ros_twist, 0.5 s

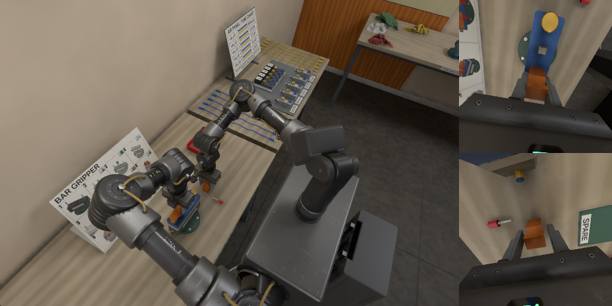R 454 -193 844, 0 0 -100, 100 4 0, 48. L 447 14 952, 0 0 -100, -100 -3 0, 30. Base. Camera 103 384 1886, 27 -59 -76, -86 -50 9

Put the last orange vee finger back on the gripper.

right_twist: {linear: {x: 0.001, y: -0.001, z: -0.018}, angular: {x: 0.00, y: 0.00, z: 0.00}}
right_gripper: {position: 0.048}
left_twist: {linear: {x: 0.000, y: 0.000, z: 0.000}, angular: {x: 0.00, y: 0.00, z: 0.00}}
left_gripper: {position: 0.022}
cmd_vel: {linear: {x: 0.000, y: 0.000}, angular: {z: 0.000}}
